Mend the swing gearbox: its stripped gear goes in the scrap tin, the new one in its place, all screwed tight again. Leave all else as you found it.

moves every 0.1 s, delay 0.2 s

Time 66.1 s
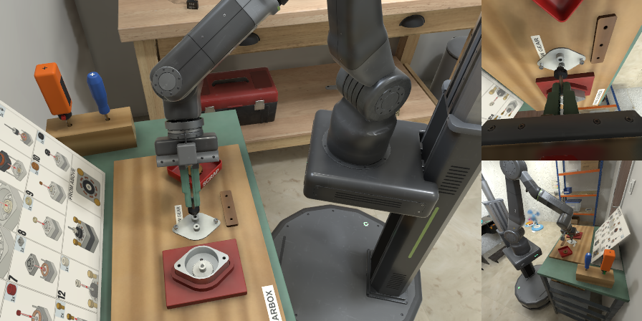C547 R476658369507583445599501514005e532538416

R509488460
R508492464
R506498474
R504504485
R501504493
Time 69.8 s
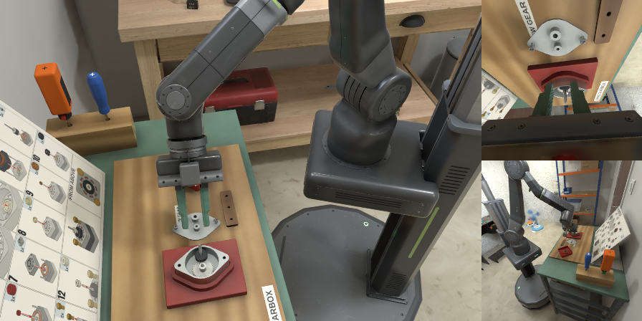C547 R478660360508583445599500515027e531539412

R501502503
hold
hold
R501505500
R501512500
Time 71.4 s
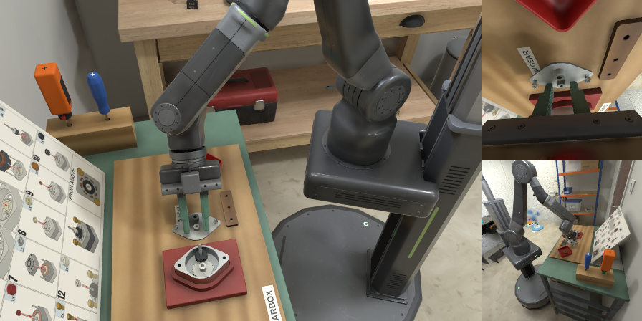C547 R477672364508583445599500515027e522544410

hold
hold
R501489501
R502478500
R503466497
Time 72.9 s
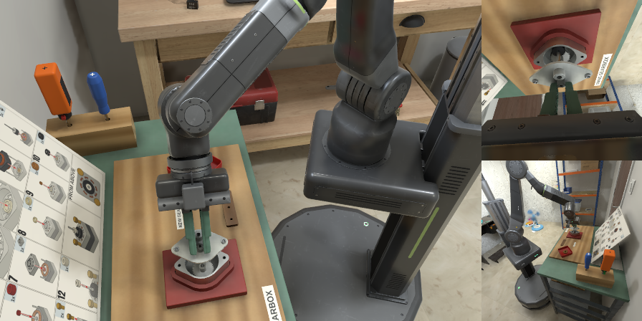C547 R483652339508583445599500515011e537538406

R501500501
hold
R500501501
R500503501
R500509501
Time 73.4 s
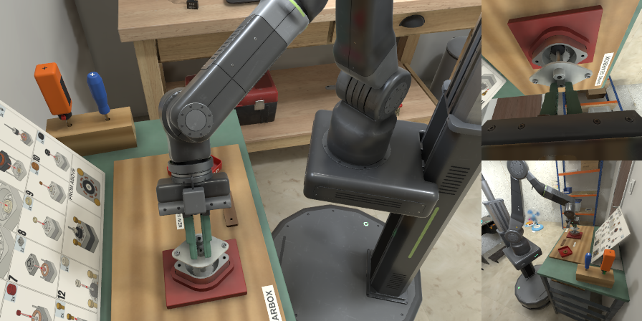C547 R483652339508583445599500515011e537539406

R501515501
R501519501
R500518501500500501510
R500511501500500501509
R501503501500500500500
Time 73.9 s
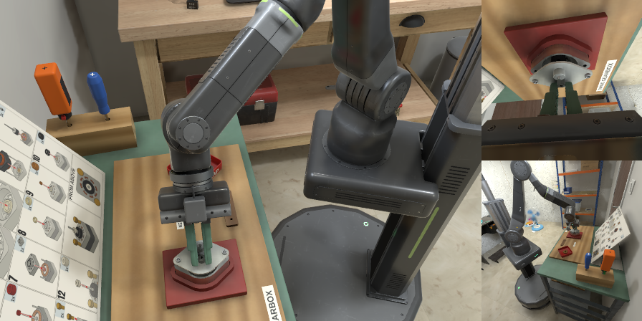C547 R483659338508583445599500515011e533541403

hold
hold
hold
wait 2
R500488501
R500477503
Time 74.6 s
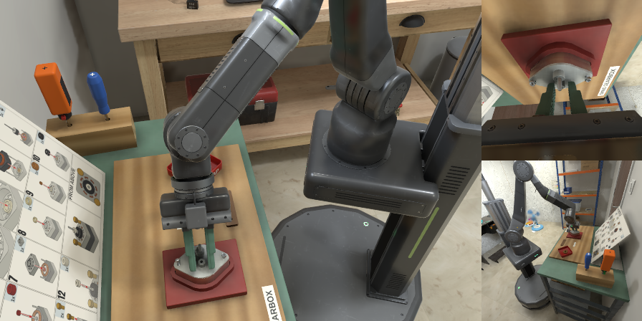C547 R483661339508583445599500515020e532542402

R498470510
R494469519
R489479533
R485492544499499500500
R482498548
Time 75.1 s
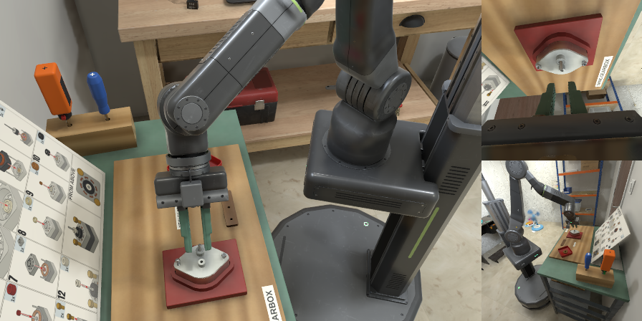C547 R481650343508583445599501515020e537538409

R482500549
R483500549
R483500549500499500500
R483500549
R483500549
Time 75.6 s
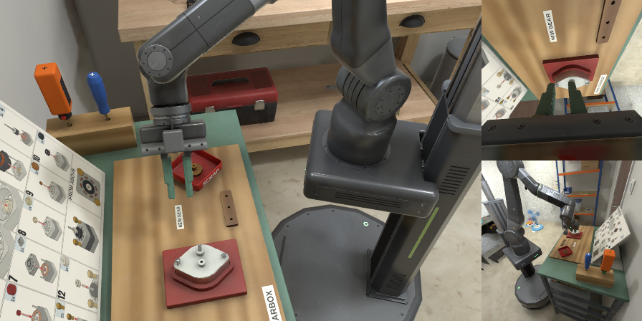C547 R471648369508582444599501516020e534536419

R483499549501499500500
R482499549
R483500548
R483500548500499500500
R483499548
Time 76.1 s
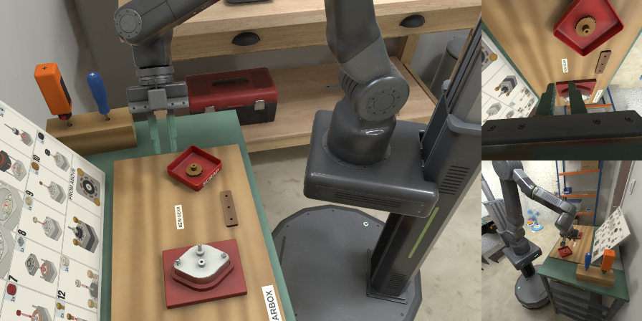C547 R461647396509583444598500517020e527538427

R483500549
R483500548500500500500
R483499548
R481500547500499500500
R478500545
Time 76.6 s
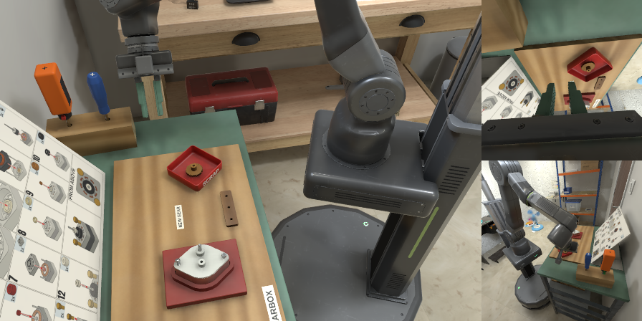C547 R450648423510582444598500518020e517543438

R472502540
R465503533500499500500
R457504522
R453505512
R451506502
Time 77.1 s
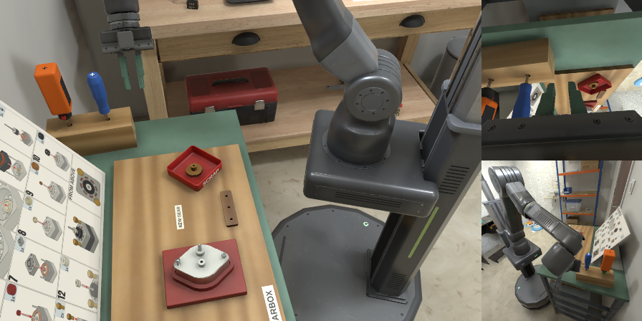C547 R435648446511582444598500520020e504553449

R450506496500499501500
R452505491
R456504487
R468502484
R481500484
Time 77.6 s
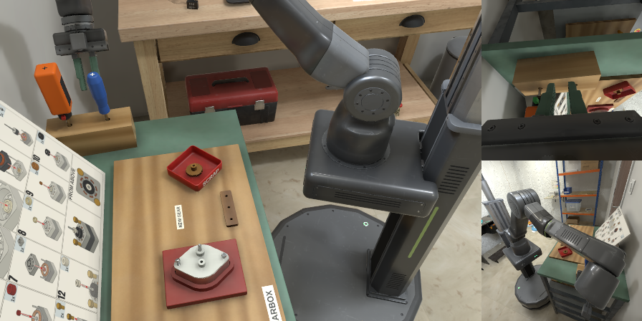C547 R408652448512582444598500521020e484573451

R492498490
hold
R501500500
hold
hold
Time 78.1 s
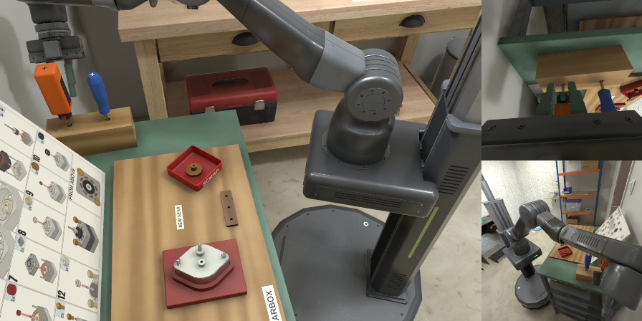C547 R397652442512582444598500521020e478582448

hold
hold
R502499500
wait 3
R502501493
R502502486
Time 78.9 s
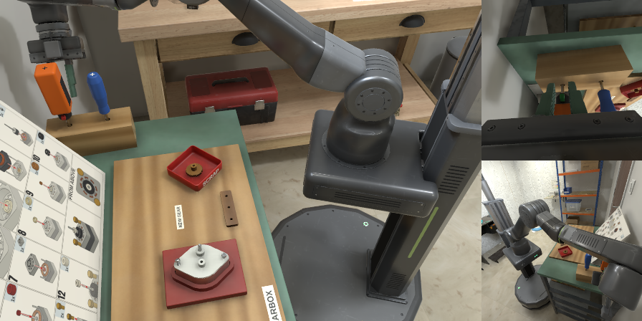C547 R398652442512582444598500521020e478581448

R502500486
R503499490
R503499495
R501499498
hold
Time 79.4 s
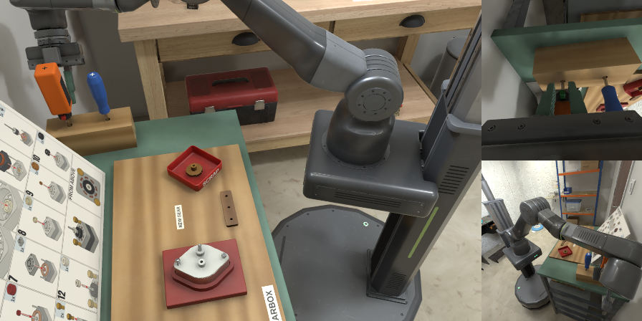C547 R399653436512582444598500521020e479579445

R501499500500500500480
hold
hold
hold
hold
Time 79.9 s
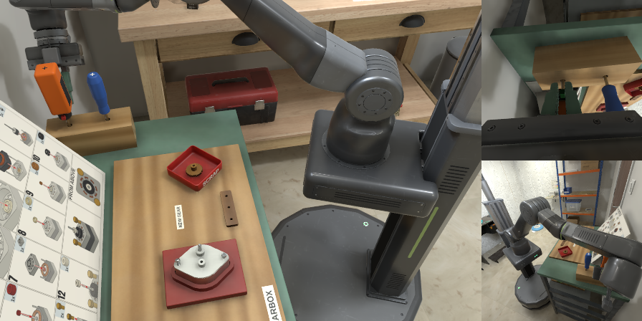C547 R398653436512582444598500521007e479579445

hold
R501500499
R502500496
R502501494
R503501493
R502501494499500500513
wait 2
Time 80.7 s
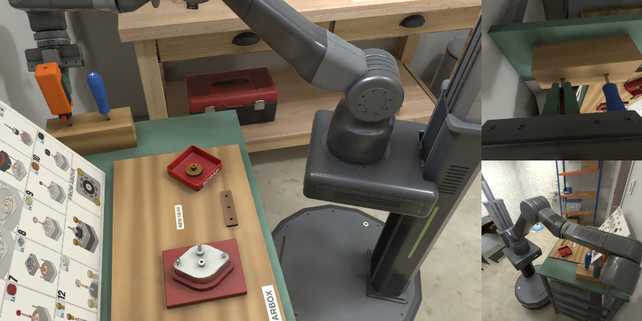C547 R399653434512582444598500521007e479579444

hold
hold
hold
hold
R500493510501499500500
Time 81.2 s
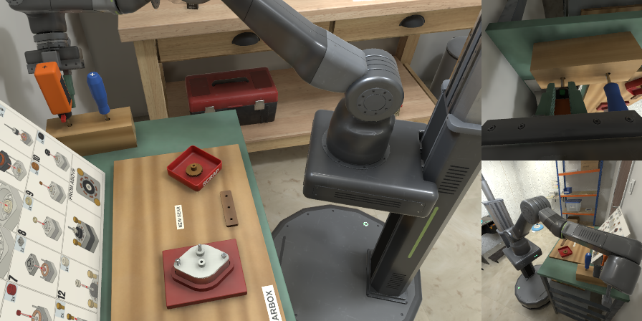C547 R399653433512582443598500521020e479579444

R499484518502497501500
R501472519504493503500
R503463515507489504540
R504463511509487505540
R504469507510486505540
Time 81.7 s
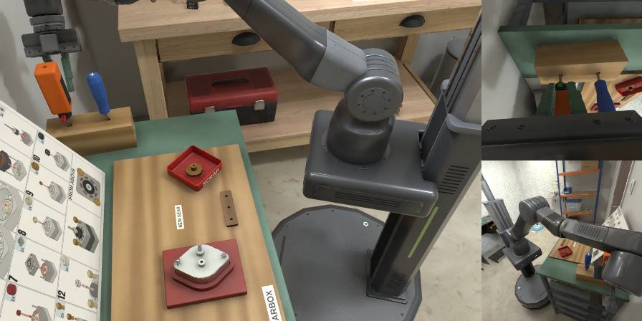C547 R399644440514585448596502529020e480579446

R504474505510486505540
R504477504509486505540
R503479502509485505528
R503481502509485505500
R503483500508485505500
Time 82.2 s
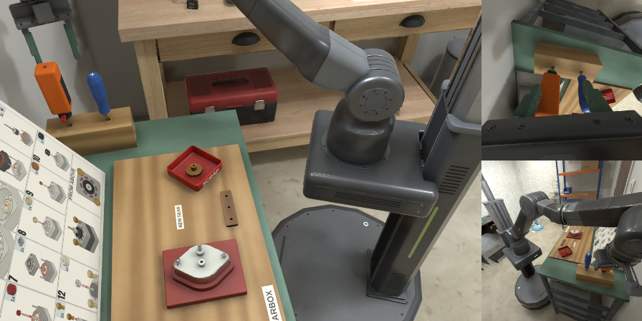C547 R400629444516594469584504554075e482575441

R503486498507485505500
R502489496506484505500
R502490495505484505500
R502492494504484505500
R501494493503483504500
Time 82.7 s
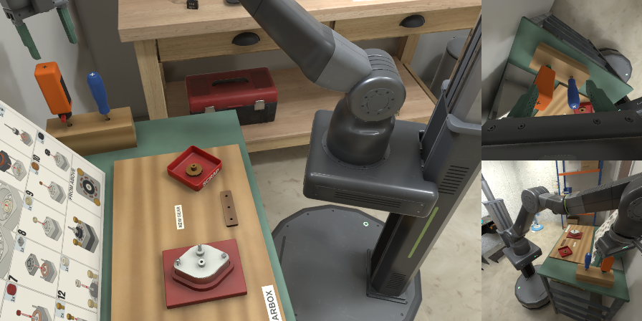C547 R401621443513598486564502577076e484571435

R501496492503483504500
R501497491502483504500
R501497490501483503500
R501499490501483503500
R501500490501482503500
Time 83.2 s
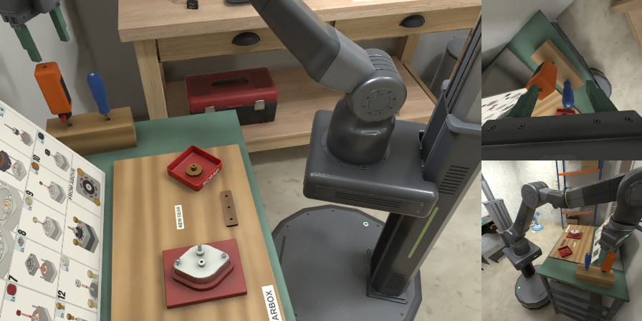C547 R401619438508600495535502594076e488566431

R501499489501482503500
R500500489501483503500
R501500490501483503500
R501500490501483503500
R501499490500485503500
